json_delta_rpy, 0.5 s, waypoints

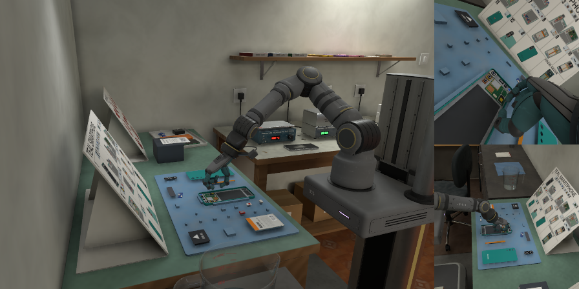R 496 -104 22, -5 0 -100, 100 0 -5, 8, tips 14 24 90, 15 54 91, 5 36 62. Base. Camera 804 749 452, -32 -90 -30, -94 33 1

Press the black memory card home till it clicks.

{"arm": {"position": {"x": -1.0, "y": 4.8, "z": -7.8}, "grip": 0.12, "thumb": {"thumb_x": 0.0, "thumb_y": -1.0, "thumb_z": 0.0}, "index": {"index_x": 0.0, "index_y": 1.0, "index_z": 0.0}, "middle": {"middle_x": 0.0, "middle_y": 0.2, "middle_z": -0.2}}, "base": {"forward": 0.0, "left": -0.1, "turn_left": 0.0}}
